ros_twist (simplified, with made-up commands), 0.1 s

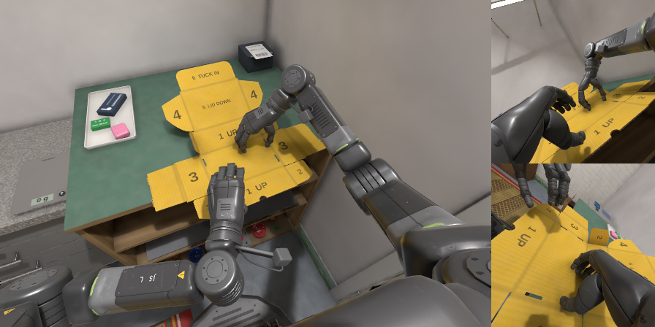R 525 -220 857, 1 1 -100, 5 100 1, 58, tips 16 10 124, 21 85 125, 4 80 125, -13 75 122, -27 77 109. L 372 -120 905, 64 -34 -69, -69 14 -71, 52, tips 15 -13 124, 21 -80 125, 4 -80 125, -12 -81 122, -28 -83 109. Base. Head -19 49. Camera 92 -32 1368, 58 -21 -79, -32 -95 1

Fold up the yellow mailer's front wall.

right_twist: {linear: {x: 0.000, y: 0.000, z: 0.000}, angular: {x: 0.00, y: 0.00, z: 0.00}}
right_gripper: {position: 0.054}
right_thumb: {thumb_x: 0.000, thumb_y: 0.000, thumb_z: 0.000}
right_index: {index_x: 0.000, index_y: 0.000, index_z: 0.000}
right_middle: {middle_x: 0.000, middle_y: 0.000, middle_z: 0.000}
right_ring: {ring_x: 0.000, ring_y: 0.000, ring_z: 0.000}
right_little: {little_x: 0.000, little_y: 0.000, little_z: 0.000}
left_twist: {linear: {x: -0.058, y: -0.085, z: -0.074}, angular: {x: 0.19, y: -0.55, z: -0.08}}
left_gripper: {position: 0.052}
left_thumb: {thumb_x: 0.000, thumb_y: 0.000, thumb_z: 0.000}
left_index: {index_x: 0.000, index_y: 0.000, index_z: 0.000}
left_middle: {middle_x: 0.000, middle_y: 0.000, middle_z: 0.000}
left_ring: {ring_x: 0.000, ring_y: 0.000, ring_z: 0.000}
left_little: {little_x: 0.000, little_y: 0.000, little_z: 0.000}
cmd_vel: {linear: {x: 0.000, y: 0.000}, angular: {z: 0.00}}
head: {pan: 0.00, tilt: 0.00}
